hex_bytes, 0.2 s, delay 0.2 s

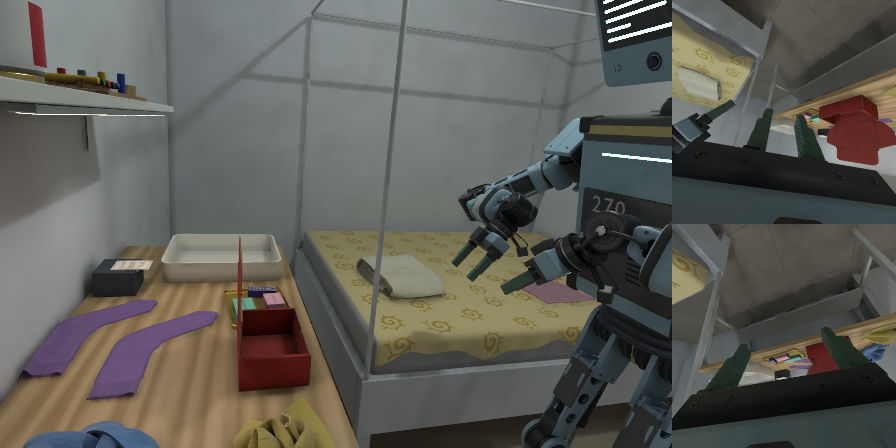R 373 350 1038, -58 81 -5, 8 0 -100, 99. L 377 285 761, -44 71 56, -79 0 -62, 32. Base. Camera 523, 2 24 97, 100 -7 0

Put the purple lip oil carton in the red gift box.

80080080080080080019A800800800800800800B608667DD959
